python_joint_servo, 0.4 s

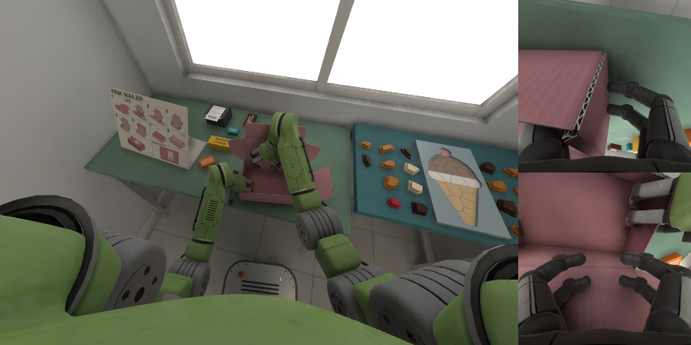R joints -22 5 50 58 144 129 55, 543 32 922, 10 23 -97, -24 95 20, 43, tips 18 -31 131, 18 28 131, -18 28 130, -18 -28 131. L joints -5 -21 33 94 156 103 61, 477 124 813, 33 -18 -93, 8 98 -16, 9, tips 19 10 128, 18 -15 129, -18 -13 129, -18 10 129. Torso joints 725. Base. Head 6 58. Camera 102 8 1557, 53 6 -85, 11 -99 0
right.servo_j([-0.376, 0.092, 0.877, 1.009, 2.517, 2.249, 0.968])
right.gripper.move(0.043)
right.move_thumb(0.018, -0.031, 0.131)
right.move_index(0.018, 0.028, 0.131)
right.move_middle(-0.018, 0.028, 0.130)
right.move_ring(-0.018, -0.028, 0.131)
left.servo_j([-0.092, -0.372, 0.580, 1.640, 2.731, 1.794, 1.069])
left.gripper.move(0.009)
left.move_thumb(0.019, 0.010, 0.128)
left.move_index(0.018, -0.015, 0.129)
left.move_middle(-0.018, -0.013, 0.129)
left.move_ring(-0.018, 0.010, 0.129)
torso.move(0.725)
base.move(0.000, 0.000, 0.000)
head.move(0.106, 1.011)

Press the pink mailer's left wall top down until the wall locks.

right.servo_j([-0.514, 0.289, 0.691, 0.916, 2.595, 2.074, 1.189])
right.gripper.move(0.030)
right.move_thumb(0.018, -0.024, 0.131)
right.move_index(0.018, 0.020, 0.131)
right.move_middle(-0.018, 0.020, 0.130)
right.move_ring(-0.018, -0.020, 0.131)
left.servo_j([-0.091, -0.372, 0.580, 1.639, 2.733, 1.794, 1.066])
left.gripper.move(0.007)
left.move_index(0.018, -0.013, 0.127)
left.move_middle(-0.018, -0.009, 0.127)
left.move_ring(-0.018, 0.007, 0.127)
